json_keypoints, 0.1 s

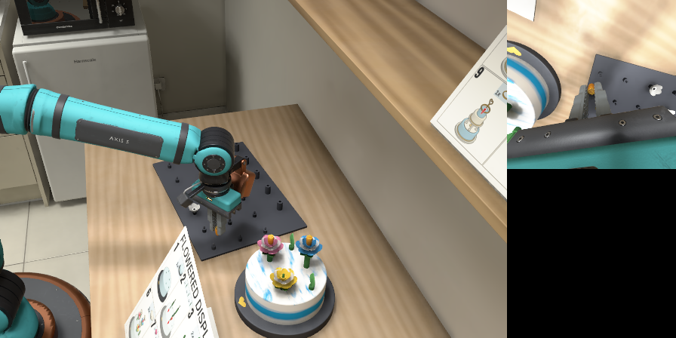R 667 -28 100, 0 0 -100, -74 67 0, 12. Camera 671 -948 982, 7 79 -61, 100 -8 1
{"arm": {"points": [666.6, -28.7, 219.5, 678.9, -39.1, 99.5, 654.7, -17.4, 99.6]}}

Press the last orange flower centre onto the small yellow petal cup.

{"arm": {"points": [698.7, -72.7, 262.6, 708.8, -81.9, 142.5, 688.7, -62.7, 142.6]}}
